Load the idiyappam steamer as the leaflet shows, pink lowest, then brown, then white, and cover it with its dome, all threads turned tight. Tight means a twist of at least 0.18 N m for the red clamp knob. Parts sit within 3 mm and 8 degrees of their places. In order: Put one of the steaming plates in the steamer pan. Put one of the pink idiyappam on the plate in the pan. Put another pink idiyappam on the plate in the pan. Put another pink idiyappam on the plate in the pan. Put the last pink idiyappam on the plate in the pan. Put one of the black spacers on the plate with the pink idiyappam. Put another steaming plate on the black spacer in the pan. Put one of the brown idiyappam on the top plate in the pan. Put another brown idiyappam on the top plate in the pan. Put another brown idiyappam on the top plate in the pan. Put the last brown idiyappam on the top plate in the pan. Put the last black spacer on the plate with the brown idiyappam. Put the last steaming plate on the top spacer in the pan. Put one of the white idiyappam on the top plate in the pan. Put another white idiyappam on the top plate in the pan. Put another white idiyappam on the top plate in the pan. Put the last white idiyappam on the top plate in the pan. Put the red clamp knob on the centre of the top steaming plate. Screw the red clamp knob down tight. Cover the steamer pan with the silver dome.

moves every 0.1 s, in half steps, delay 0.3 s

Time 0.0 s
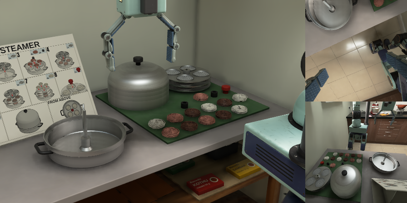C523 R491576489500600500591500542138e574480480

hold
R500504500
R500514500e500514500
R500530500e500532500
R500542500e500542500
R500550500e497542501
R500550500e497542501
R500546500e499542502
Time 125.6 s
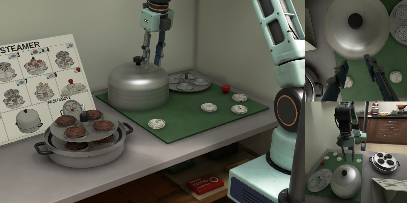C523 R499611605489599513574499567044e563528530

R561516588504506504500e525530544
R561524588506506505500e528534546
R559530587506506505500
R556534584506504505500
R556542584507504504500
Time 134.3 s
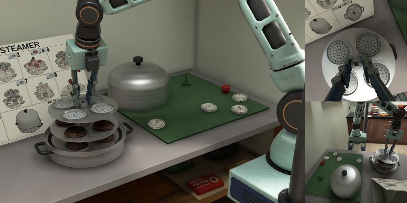C523 R448615532484595528587500549027e543524505

R501504501
R501510501
R501514501
R501516499
R501514499
R500508500
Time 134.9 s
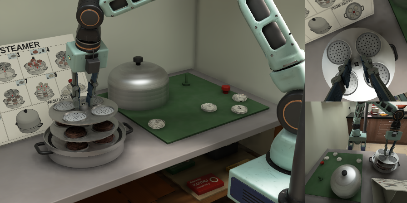C523 R448617533484595528587500549027e543524505

hold
R500500500
hold
hold
R500500500500500500515
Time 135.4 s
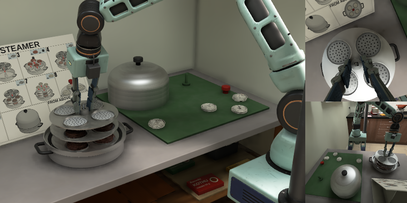C523 R449620533484595528587500549027e542525505

hold
hold
hold
hold
hold
R501476501
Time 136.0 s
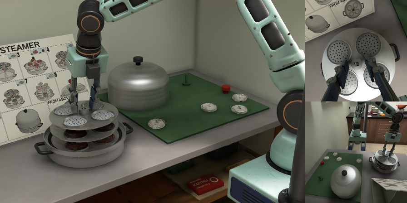C523 R449620533484595528587500549042e542525505

R507452504500500500530
R528448520499500499500
R553462536496500496500
R572484551491500495500
R581502556491500495500
R583512557491500495500
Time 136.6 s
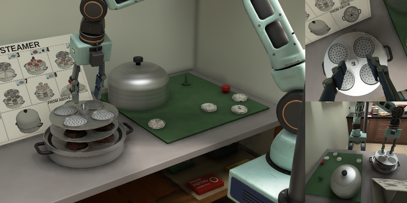C523 R451612534484595527587500549055e546522504

R581514556490500494500
R581520556490500494500
R580530555490500494500
R575540551493500493500
R569552548493502493500
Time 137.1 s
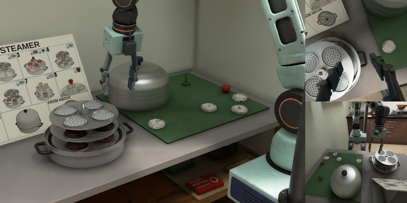C523 R475613550489598518587501550072e559517506

R565560544490502494500e511510539
R562564542490500494500
R552558535491500495500
R537542525494500495500
R521522513496500496500
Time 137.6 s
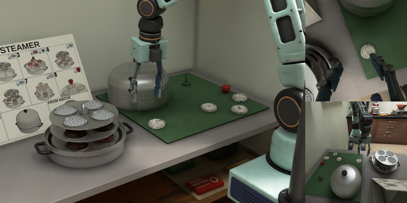C523 R494626563494599509587501549072e564518512

hold
R500500500
hold
R500504500
R500528500
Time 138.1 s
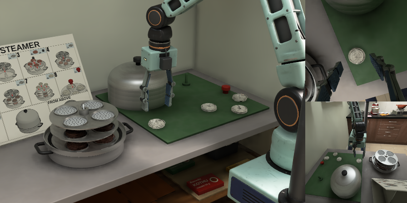C523 R501634568497600504587501549072e565521519

R500554500
R500560500
R500548500
R500532500
R500520500
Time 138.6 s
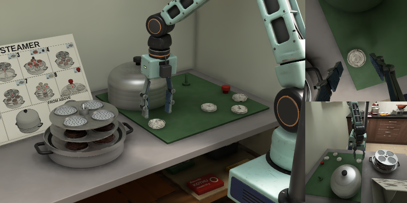C523 R501642568497600504587500549072e563522521

R500510500
hold
hold
R500500500500500500479
R500500500
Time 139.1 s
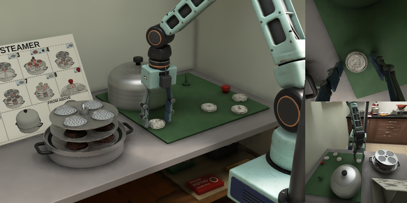C523 R501648568497600505587500549072e560525525

hold
hold
hold
hold
hold
hold
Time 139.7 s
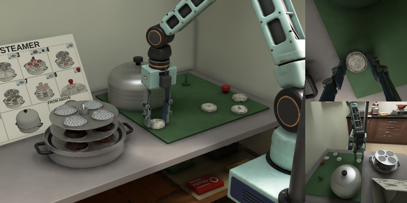C523 R501648568497600505587500549054e560525525

R500474500
R496446499
R481424491500496500500
R463418481500492500500
R446418473500488500500
R437424471499486499500
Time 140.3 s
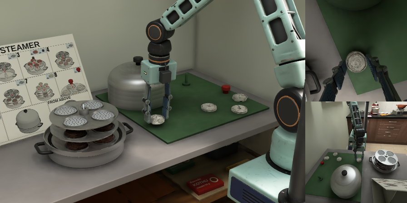C523 R501642568497600505587500549053e562523522

R430432467499484499500
R427438465500484500500
R421448462500486500500
R413460460500486500500
R410474457500484500500e450530514
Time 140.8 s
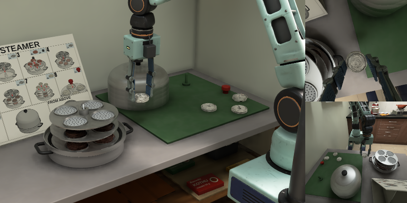C523 R486621561497600504581500559053e560521517

R408484456500484500500
R407490457500486500500
R404494455500486503500
R407498455500484503500
R410500457500484500500
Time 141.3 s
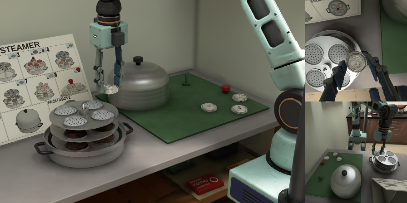C523 R463611550497600504572500570053e547528519

R421506462500486500500
R442508472500488503500
R469504486
hold
hold
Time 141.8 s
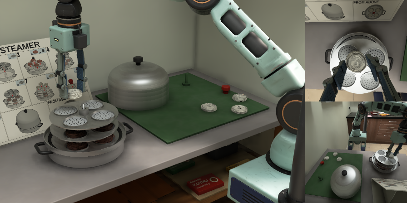C523 R438610538497600503561499579053e526542517

hold
R500522500
R500542500
R500544500
R500528500
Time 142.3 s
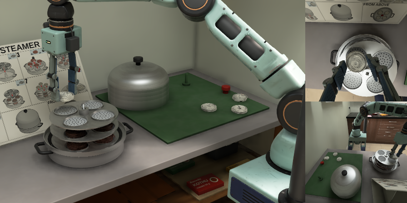C523 R435611537496600503559500581053e523545516

R500516500
R500512500
R500506500
R500502500500500500515
hold
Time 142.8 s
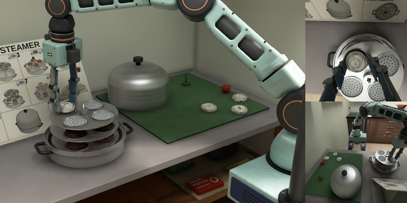C523 R435620537495600503559500581053e524545517

hold
hold
hold
hold
R501474501
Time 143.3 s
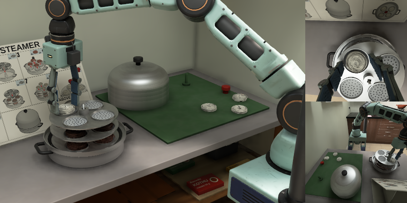C523 R435621537495600503559500581068e524545517

R507450504500500500504
R534446519
R562462536
R584480547499500499500e571450523
R591498551e575454524
R592508553
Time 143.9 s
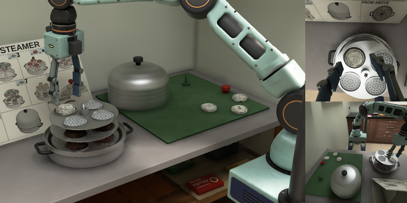C523 R437613538495600503559500581072e527542517

R591510551500500497500
R591512551
R591514551
R591516551499500499500
R591520551
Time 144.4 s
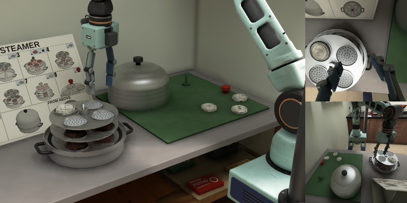C523 R462612552496600503559500581072e546529521

R588522551498500496500
R588522551
R588524551
R589526550
R591526551e540494509
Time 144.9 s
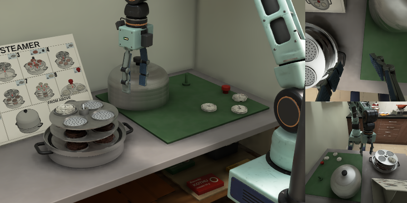C523 R486617566497600502559500581072e561523521

R589524550
R588524551499500499500
R587524550
R590526553500500497500
R591526551
